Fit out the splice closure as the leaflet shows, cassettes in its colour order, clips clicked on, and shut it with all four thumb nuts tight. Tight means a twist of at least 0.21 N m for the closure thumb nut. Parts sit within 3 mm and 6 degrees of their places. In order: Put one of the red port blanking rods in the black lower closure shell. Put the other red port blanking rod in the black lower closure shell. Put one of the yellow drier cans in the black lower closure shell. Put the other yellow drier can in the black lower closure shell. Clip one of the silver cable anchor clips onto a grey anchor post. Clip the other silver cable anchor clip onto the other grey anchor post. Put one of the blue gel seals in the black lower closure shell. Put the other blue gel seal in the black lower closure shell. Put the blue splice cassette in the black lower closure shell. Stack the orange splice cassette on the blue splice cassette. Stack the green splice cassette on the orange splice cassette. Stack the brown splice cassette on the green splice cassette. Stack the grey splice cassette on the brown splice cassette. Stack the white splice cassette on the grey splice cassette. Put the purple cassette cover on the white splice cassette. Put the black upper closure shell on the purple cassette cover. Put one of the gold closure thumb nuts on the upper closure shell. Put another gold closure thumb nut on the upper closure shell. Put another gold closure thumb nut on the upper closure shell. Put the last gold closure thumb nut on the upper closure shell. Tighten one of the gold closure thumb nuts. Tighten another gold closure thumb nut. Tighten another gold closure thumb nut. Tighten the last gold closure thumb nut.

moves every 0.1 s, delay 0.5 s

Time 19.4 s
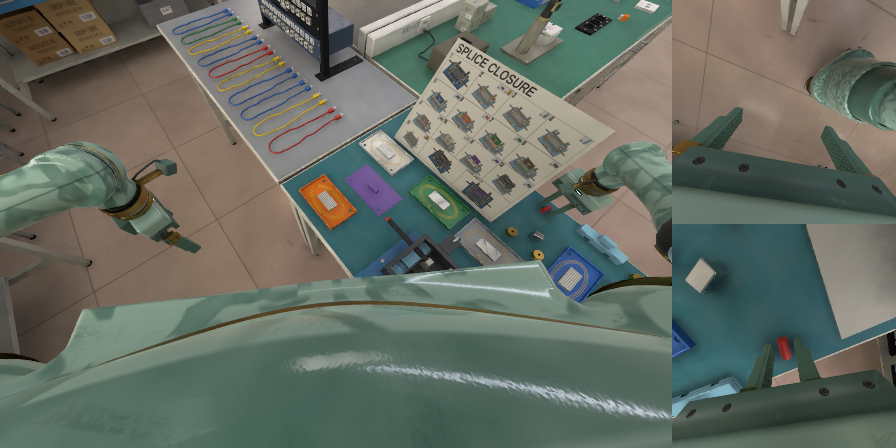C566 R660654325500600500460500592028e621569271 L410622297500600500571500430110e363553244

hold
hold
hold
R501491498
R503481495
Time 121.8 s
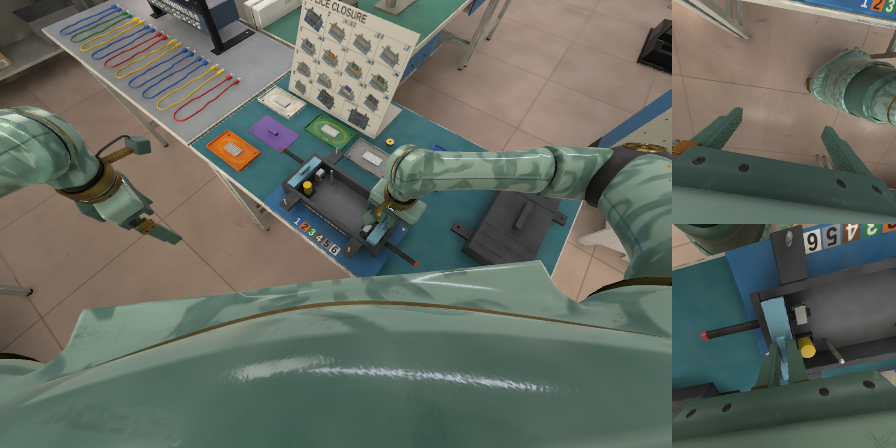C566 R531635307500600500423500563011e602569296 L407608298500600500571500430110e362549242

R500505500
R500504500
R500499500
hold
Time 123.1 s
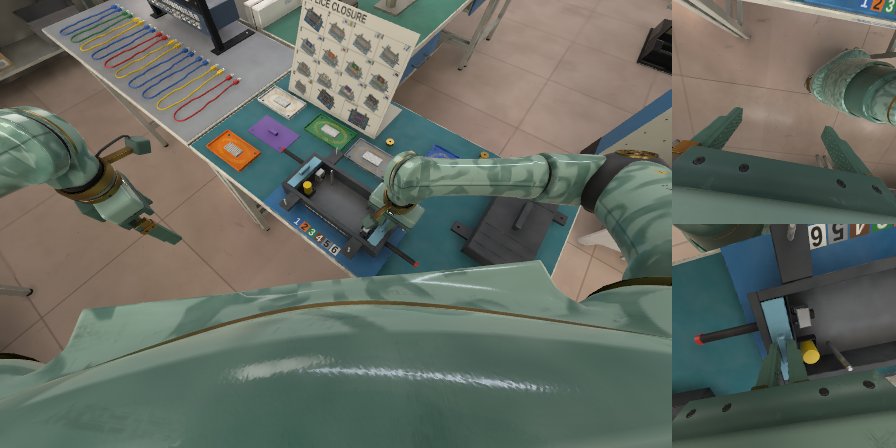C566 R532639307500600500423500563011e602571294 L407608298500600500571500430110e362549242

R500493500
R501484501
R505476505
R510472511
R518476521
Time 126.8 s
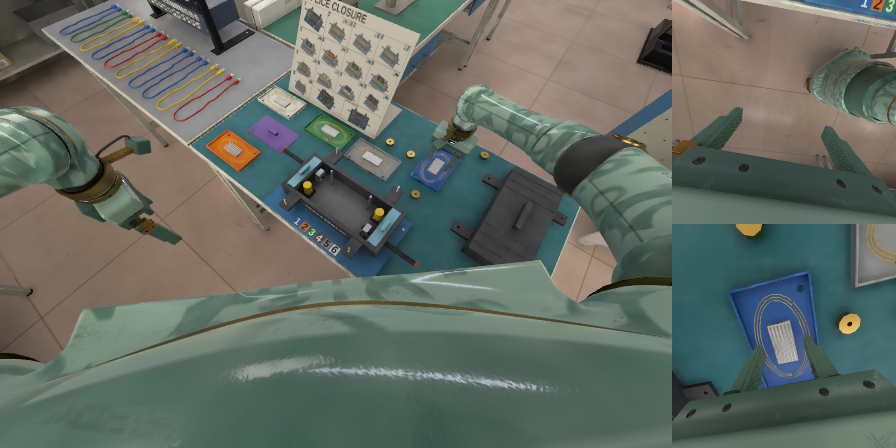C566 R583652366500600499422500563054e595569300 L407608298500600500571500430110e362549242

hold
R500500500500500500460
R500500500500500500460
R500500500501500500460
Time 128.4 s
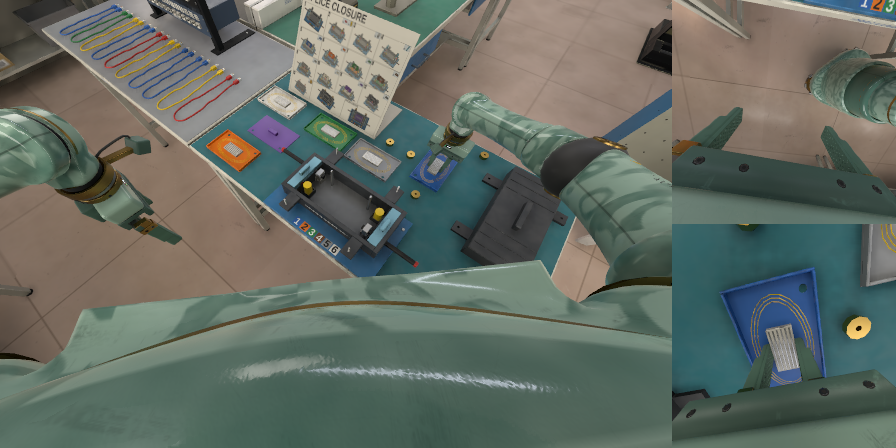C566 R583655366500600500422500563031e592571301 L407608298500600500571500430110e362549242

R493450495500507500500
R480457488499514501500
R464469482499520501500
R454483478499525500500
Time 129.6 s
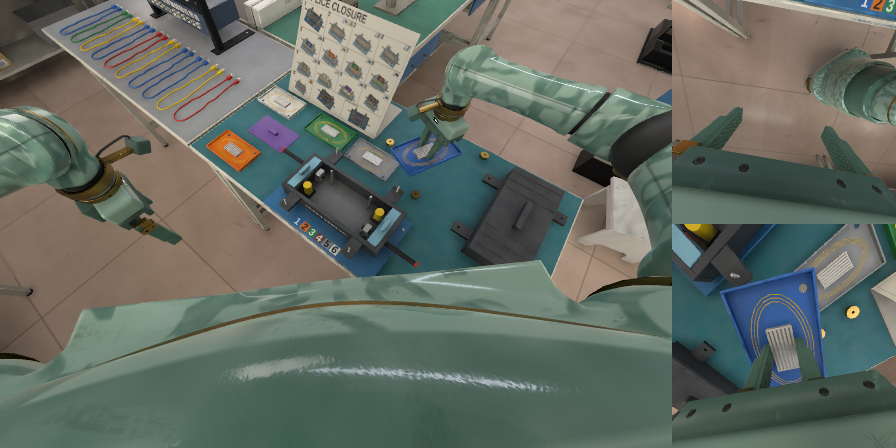C566 R559625354500600501463499593031e604557299 L407608298500600500571500430110e362549242

R453499477500527501500
R457500479500523501500
R462501482500519501500
R468503485499515501500
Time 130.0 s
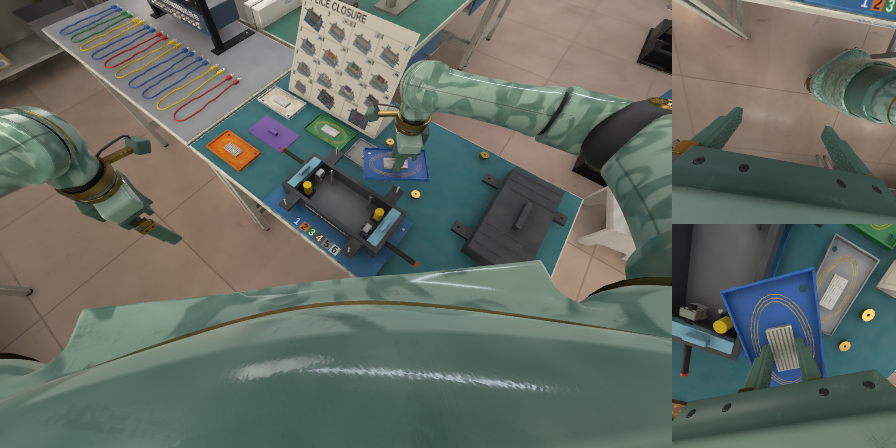C566 R536625344500600500511500599031e596558305 L407608298500600500571500430110e362549242

R474507487499511500500
R482511491500507500500
R490512495
R496508498500501501500
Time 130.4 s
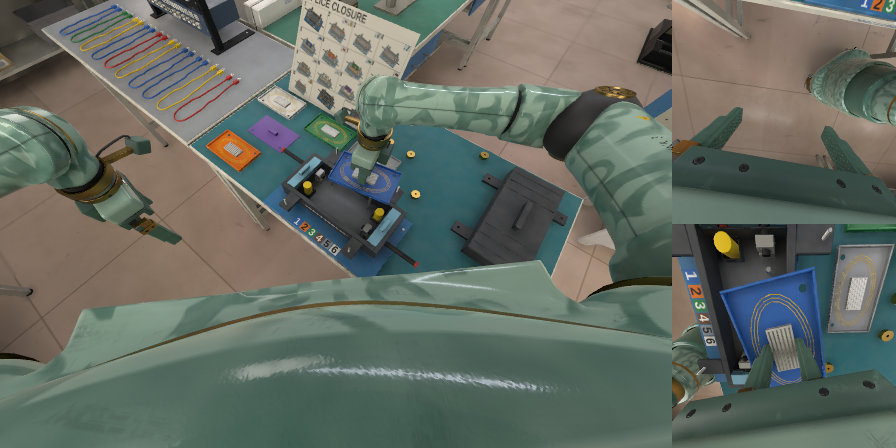C566 R516625335500600501549500587031e584559310 L407608298500600500571500430110e362549242

hold
R500499499
hold
hold
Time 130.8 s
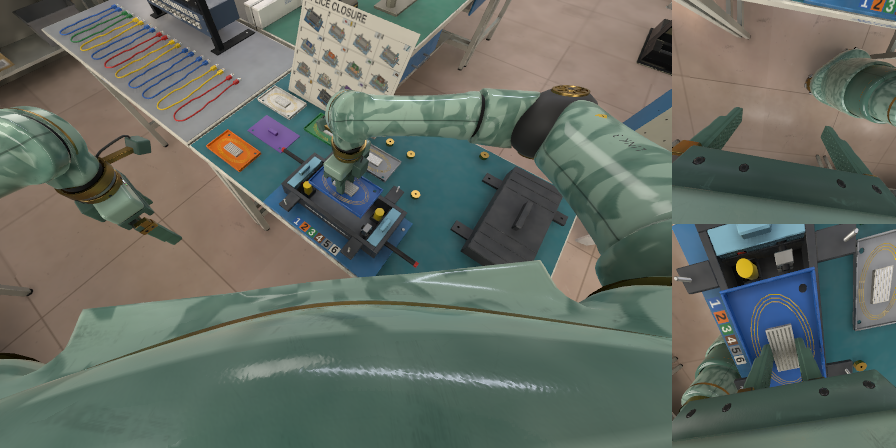C566 R505628330500600500563500578031e574560312 L407608298500600500571500430110e362549242

hold
R501501500
R501503500
R501504500
R500505500
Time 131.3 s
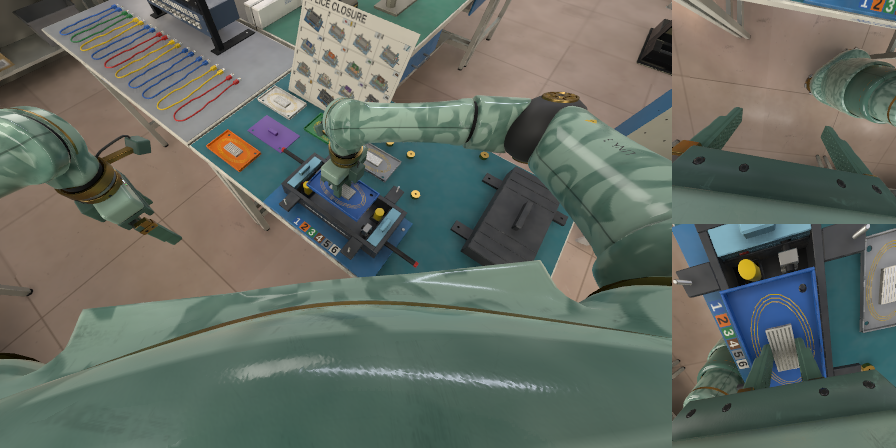C566 R504630329499600500564501577031e573562312 L407608298500600500571500430110e362549242

R500507500
R500507500
R501508499
R500509499
R500512500
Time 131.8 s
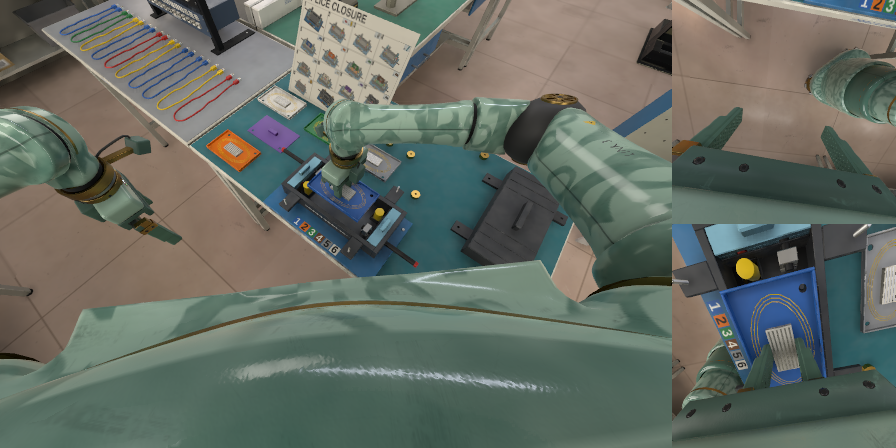C566 R504631329499600500564501577031e573563312 L407608298500600500571500430110e362549242

R500515500
R501517500
R501517500
R500518500
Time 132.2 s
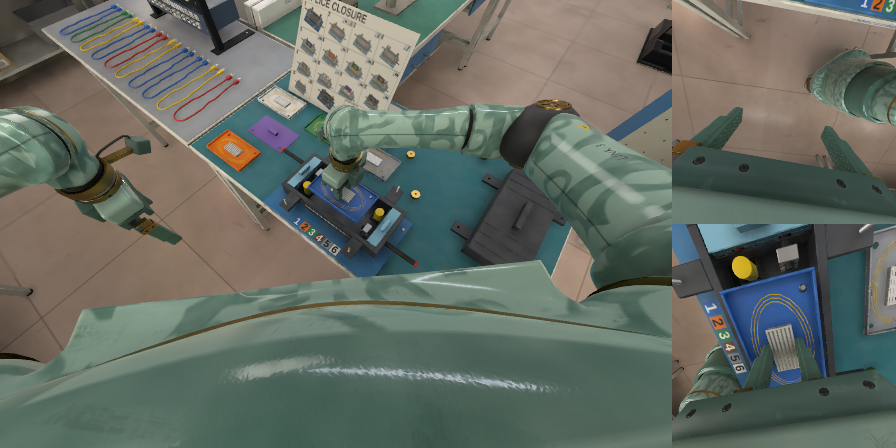C566 R504635329499600500563501577031e573565311 L407608298500600500571500430110e362549242

R500517499
R500514499
R500511500
R500508500
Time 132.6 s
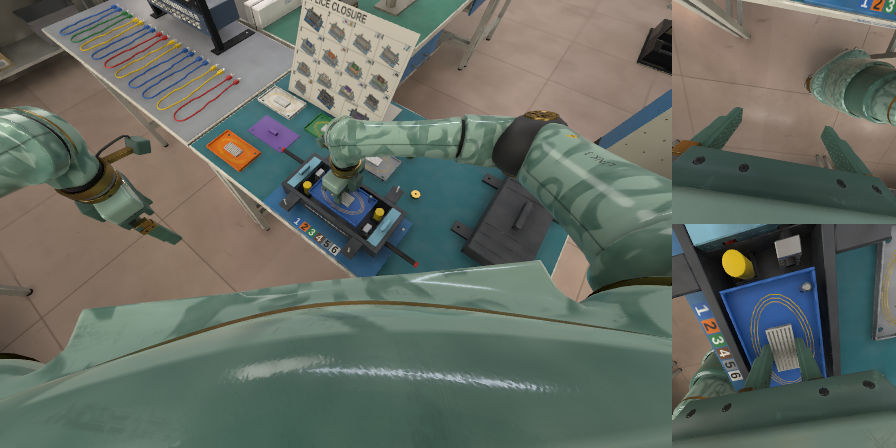C566 R504641329499600500563501577031e572568310 L407608298500600500571500430110e362549242

R501504500
R501501500
hold
hold
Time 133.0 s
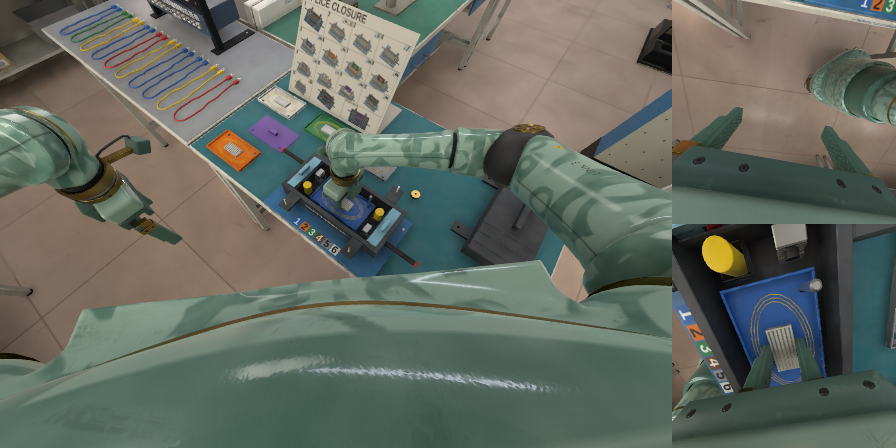C566 R504648329499600500563501577031e570572308 L407608298500600500571500430110e362549242

R500500500500500500511
hold
hold
hold
R500494499
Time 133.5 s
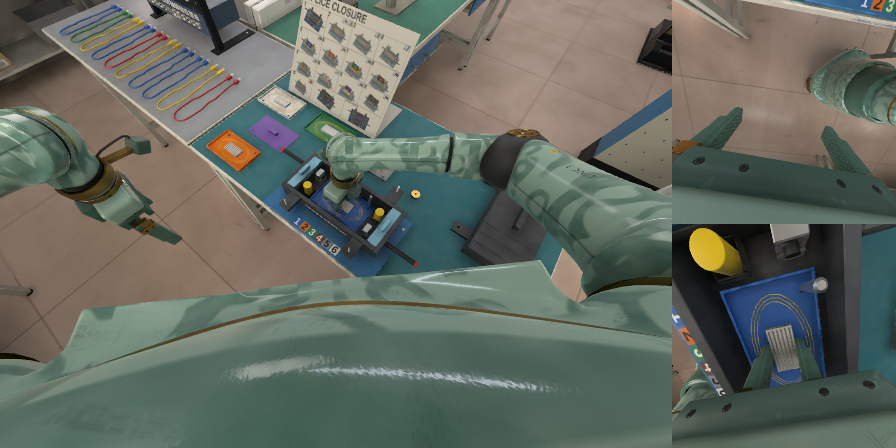C566 R504651329499600500563500577031e570573307 L407608298500600500571500430110e362549242

R500485499
R500475500
R500467499
R502460499
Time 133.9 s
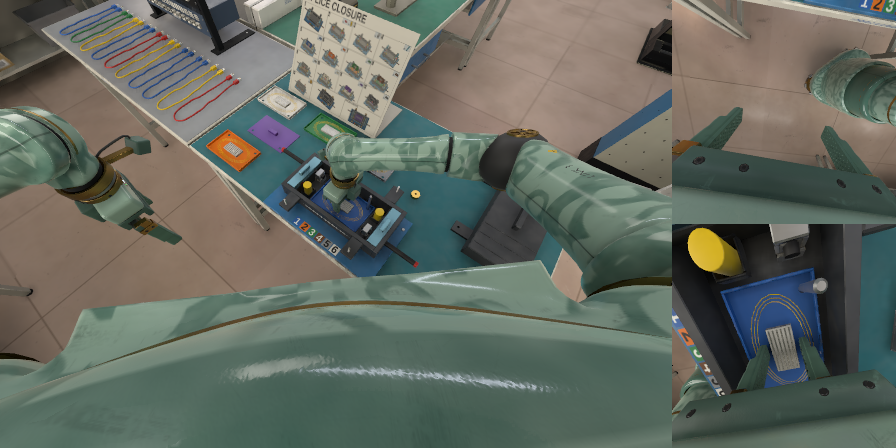C566 R504651329500600500563500577042e569573307 L407608298500600500571500430110e362549242

R506454498
R517457496500499500500
R532467492
R545480489499498499500
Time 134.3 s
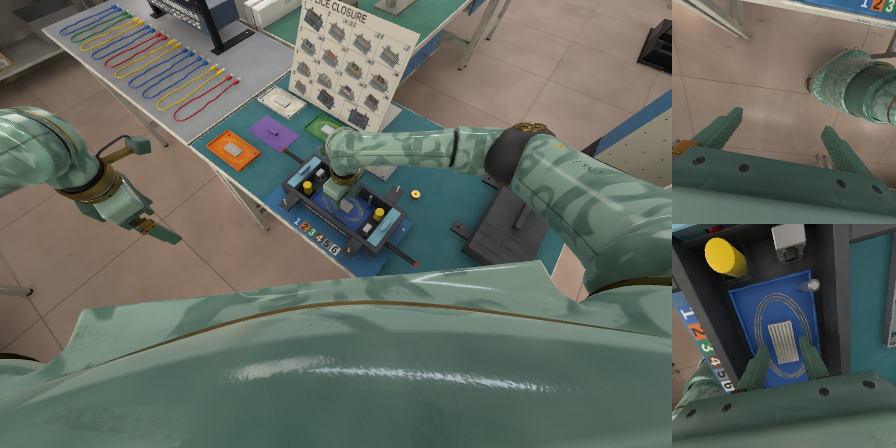C566 R504645329499600500563500577042e571570309 L407608298500600500571500430110e362549242

R551491488499498499500
R554498487499498499500
R555501487500498499500
R555501487500498499500
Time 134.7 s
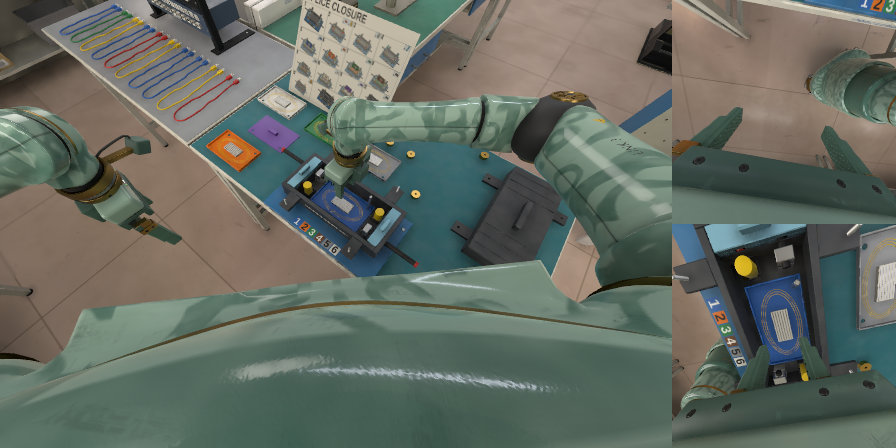C566 R507627329499600501563500578042e577560312 L407608298500600500571500430110e362549242

R554501487499498499500
R553501487499498499500
R550501488499498500500
R545500490
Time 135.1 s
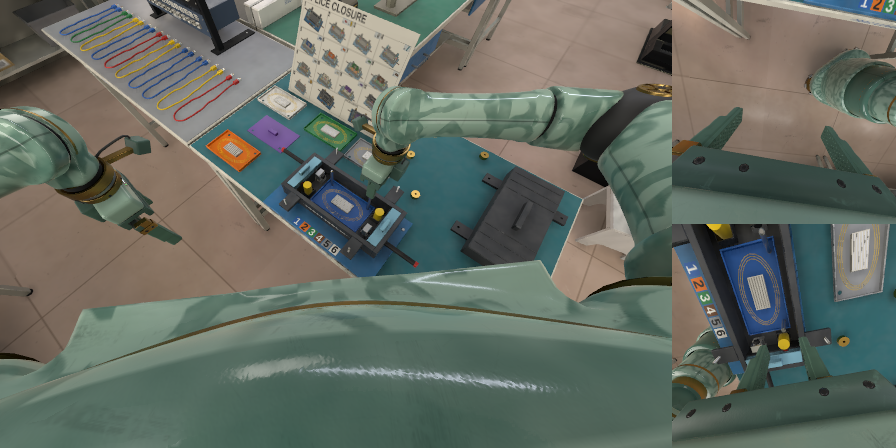C566 R527622324499600501561500579042e596555305 L407608298500600500571500430110e362549242

R539500491500499499500
R534500492
R528500493500499499500
R520500495
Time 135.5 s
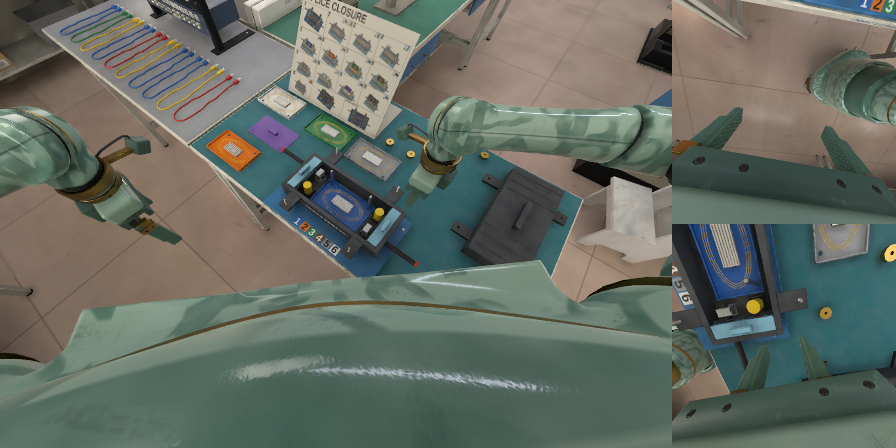C566 R550622318500600500559500581042e615552291 L407608298500600500571500430110e362549242

hold
hold
R500500500
hold
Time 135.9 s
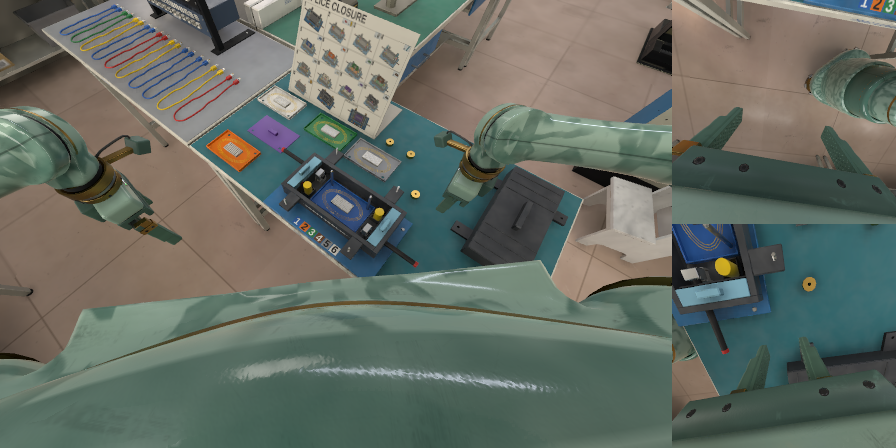C566 R567622314500600500557500582042e626548277 L407608298500600500571500430110e362549242

B500501497
B502504490
B504509479
B507514467
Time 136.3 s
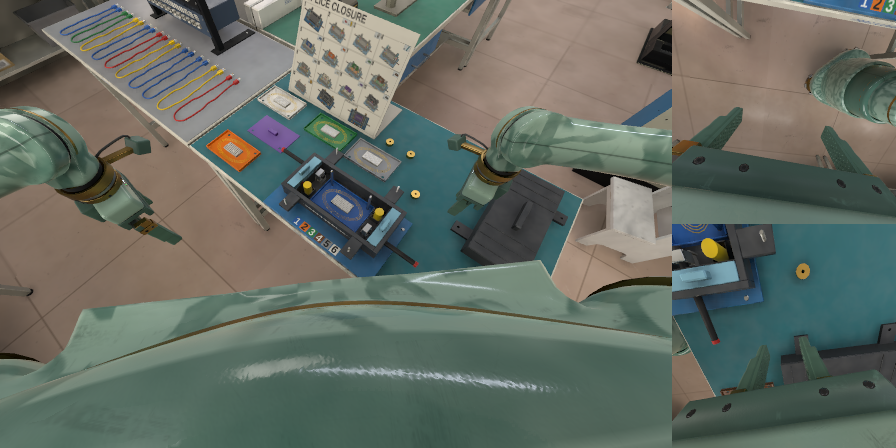C566 R572622313500600500557500582042e628546273 L407608298500600500571500430110e362549242

B509518455
B511522446
B512526438
B514529430
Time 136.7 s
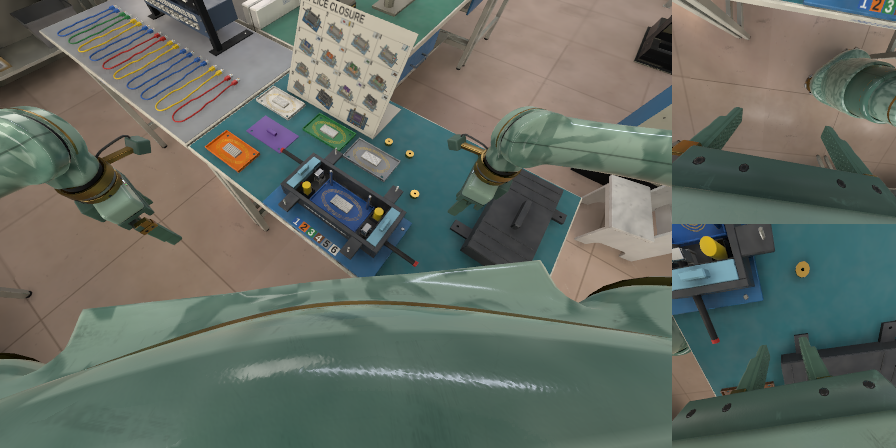C566 R572622313500600500557500582042e628546273 L407608298500600500571500430110e361549242

B516530425
B517531422
B517532420
B517533419
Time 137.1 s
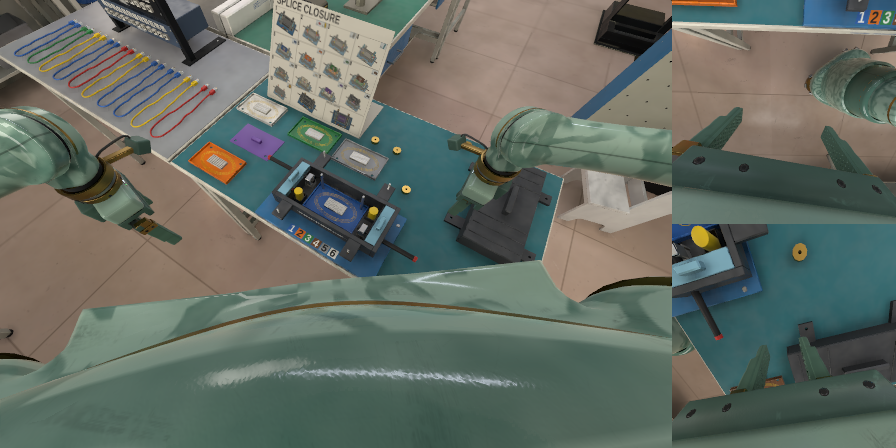C566 R572622313500600500557500582042e628546270 L407608298500600500571500430110e361549245

B516532422
B515531425
B514528431
B513525438
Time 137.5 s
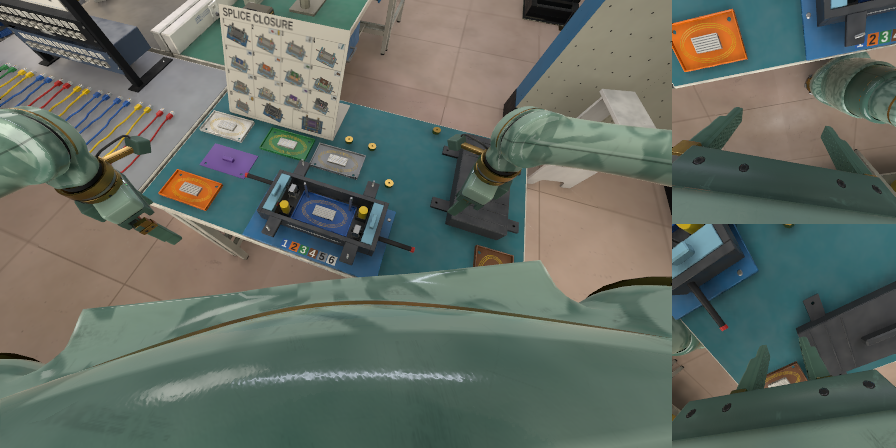C566 R572622313500600500557499582042e628546273 L407608298500600500571500430110e362549242

B511521448
B508518457
B506514467
B504509479
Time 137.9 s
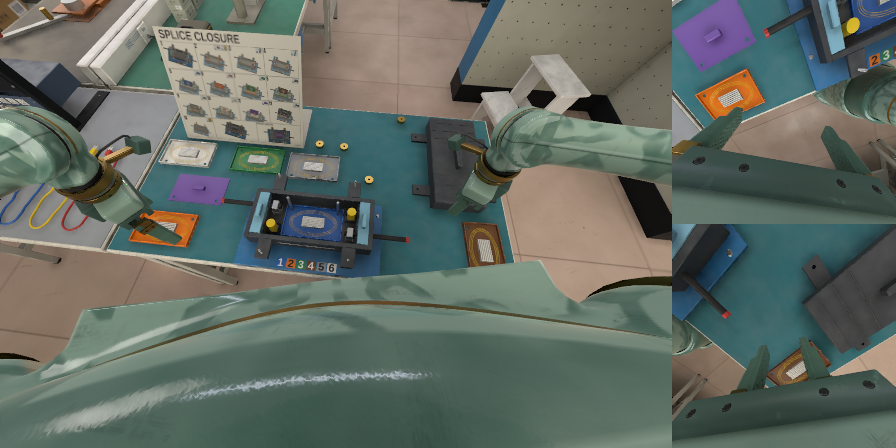C566 R572622313500600500557499582042e628546273 L407608298500600500571499430110e362549242

B502504491
hold
hold
hold
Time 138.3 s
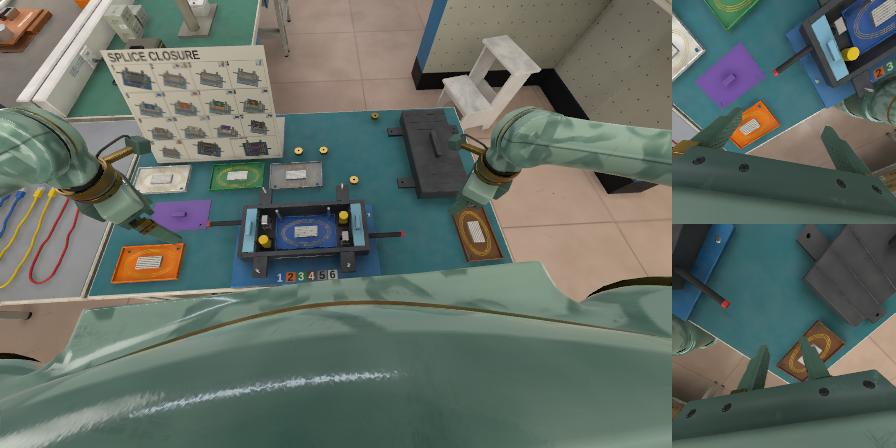C566 R572622313500600500557500582042e628546272 L407608298500600499571499430110e362549242

hold
hold
hold
L492503496500502500460
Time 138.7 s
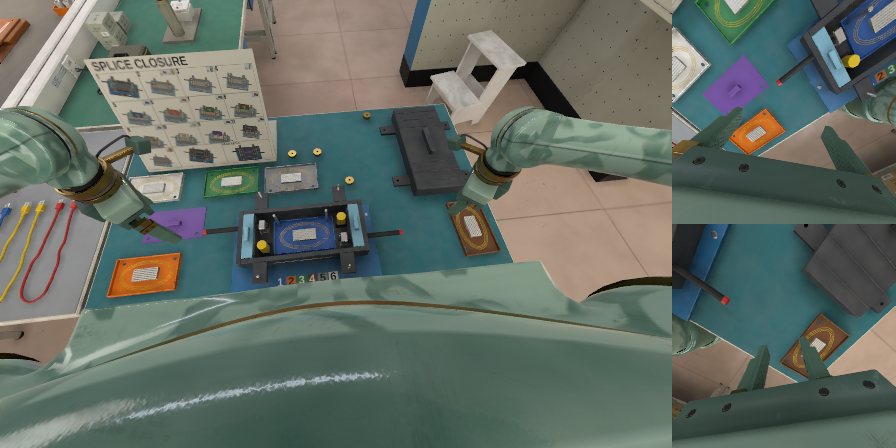C566 R572622313500600500557500582042e628546272 L407608298500600500571500430110e362549242

L483507491500505500460
L475511487500508500462
L470513485501511500500
L466515483501514500500
